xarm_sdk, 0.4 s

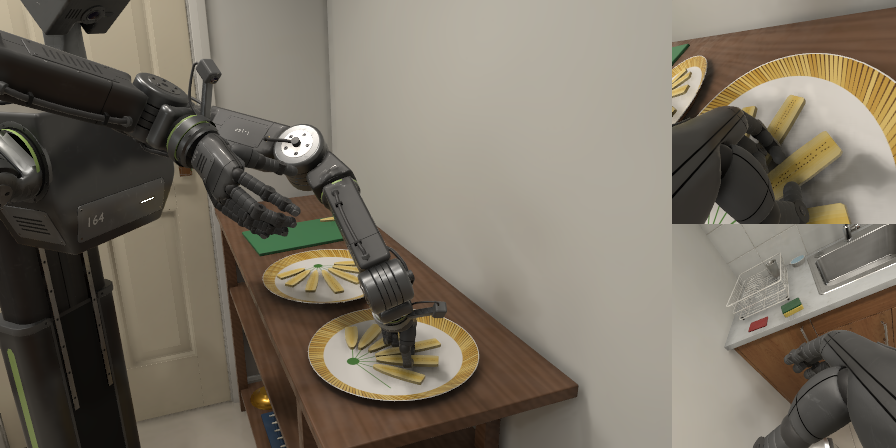R 533 -128 1205, 73 53 -43, 47 -85 -25, 81, tips 13 -10 103, 18 89 104, 3 90 105, -11 90 102, -24 88 86. L 597 137 829, 14 -6 -99, 25 -96 10, 11, tips 15 -22 91, 15 -54 92, 5 -38 54, -8 -35 49, -18 -34 44. Base. Camera 851 -660 1379, -41 85 -33, 90 43 -3
right.set_servo_cartesian([533.2, -127.6, 1204.9, -150.1, -60.0, 2.4])
right.set_gripper_position(850)
right.move_thumb(12.5, -10.4, 103.3)
right.move_index(17.8, 89.0, 104.3)
right.move_middle(3.3, 89.6, 105.3)
right.move_ring(-10.6, 89.9, 102.2)
right.move_little(-23.6, 87.9, 85.8)
left.set_servo_cartesian([596.9, 136.8, 829.2, 174.4, -6.9, 15.1])
left.set_gripper_position(121)
left.move_thumb(14.5, -21.9, 91.3)
left.move_index(15.1, -54.1, 91.7)
left.move_middle(5.4, -37.8, 54.1)
left.move_ring(-8.2, -35.3, 48.6)
left.move_little(-18.1, -34.4, 43.7)
base.move(0.0, 0.0, 0.0)

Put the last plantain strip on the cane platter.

right.set_servo_cartesian([532.9, -127.7, 1205.1, -150.2, -60.1, 2.4])
left.set_servo_cartesian([594.6, 145.9, 864.1, 174.3, -6.9, 15.1])
left.set_gripper_position(232)
left.move_thumb(13.4, -13.2, 91.3)
left.move_index(14.1, -64.3, 91.8)
left.move_middle(5.4, -36.8, 58.1)
left.move_ring(-8.2, -34.5, 50.6)
left.move_little(-18.1, -34.4, 44.7)
base.move(0.0, -0.1, 0.0)
